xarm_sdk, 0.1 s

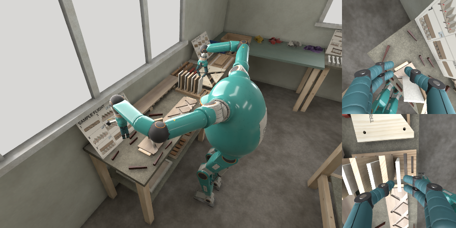R 391 -452 215, 0 0 -100, -100 2 0, 18, tips 0 -18 146, 12 17 146, -12 17 147. L 466 474 251, -1 1 -100, 80 -59 -1, 22, tips 0 20 145, 12 -19 146, -12 -19 146. Base. Camera -166 988 1064, 40 -65 -65, -86 -52 -1
right.set_servo_cartesian([390.7, -452.0, 215.0, -179.8, -0.2, -91.2])
right.set_gripper_position(124)
right.move_thumb(0.0, -18.3, 145.7)
right.move_index(11.5, 17.0, 146.2)
right.move_middle(-11.5, 17.3, 146.7)
left.set_servo_cartesian([466.1, 474.4, 251.2, -179.4, -0.1, 53.5])
left.set_gripper_position(148)
left.move_thumb(0.0, 20.2, 145.3)
left.move_index(11.5, -18.9, 146.2)
left.move_middle(-11.5, -18.9, 146.2)
base.move(0.0, 0.0, 0.0)

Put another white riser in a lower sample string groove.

right.set_servo_cartesian([391.7, -456.9, 211.8, -179.9, -0.2, -90.2])
right.set_gripper_position(127)
right.move_thumb(0.0, -18.5, 145.4)
right.move_index(11.5, 17.4, 146.3)
right.move_middle(-11.5, 17.8, 146.7)
left.set_servo_cartesian([465.8, 474.2, 251.6, -179.4, -0.1, 53.5])
left.set_gripper_position(152)
left.move_thumb(0.0, 20.4, 145.4)
left.move_index(11.5, -19.2, 146.3)
left.move_middle(-11.5, -19.2, 146.3)
